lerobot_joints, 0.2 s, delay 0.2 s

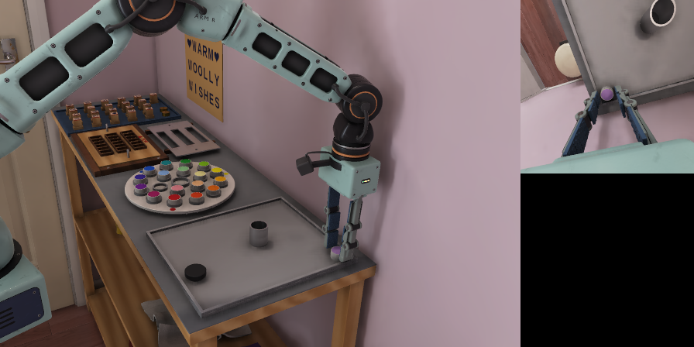R joints 15 50 -20 73 18 60 -21, 572 -272 39, 0 1 -100, 28 96 1, 36. Torso joints 336. Camera -102 -724 568, 64 63 -44, 71 -70 3
{"j1.pos": 15.4, "j2.pos": 50.0, "j3.pos": -19.7, "j4.pos": 73.2, "j5.pos": 17.7, "j6.pos": 60.2, "j7.pos": -21.2, "grip.pos": 26, "t1.pos": 335.8}

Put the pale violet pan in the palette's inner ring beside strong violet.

{"j1.pos": 15.6, "j2.pos": 50.3, "j3.pos": -19.3, "j4.pos": 73.2, "j5.pos": 17.5, "j6.pos": 59.9, "j7.pos": -22.4, "grip.pos": 12, "t1.pos": 335.8}
